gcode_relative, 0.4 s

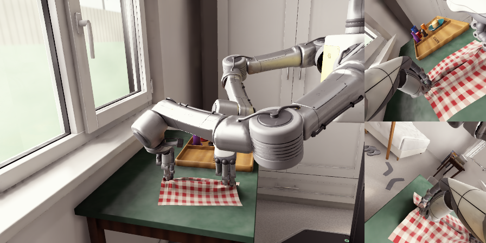R 445 291 802, 0 1 -100, -11 99 1, 0, tips 17 39 133, 25 57 135, 5 51 135, -11 47 60. L 644 313 812, 0 0 -100, -10 100 0, 0, tips 18 -46 133, 26 -58 136, 6 -56 134, -11 -46 60. Base. Camera 358 1071 1242, 27 -92 -29, -96 -27 -5

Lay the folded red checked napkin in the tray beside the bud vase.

T1 G91 G1 X-1.4 Y0.3 Z9.3 A-0.6 B0.4 C0.0 S0.0
T1 M100 (thumb) -0.1 -1.1 0.4
T1 M100 (index) 0.8 1.0 0.2
T2 G91 G1 X0.9 Y0.0 Z2.0
T2 M100 (thumb) 0.0 0.4 -0.9
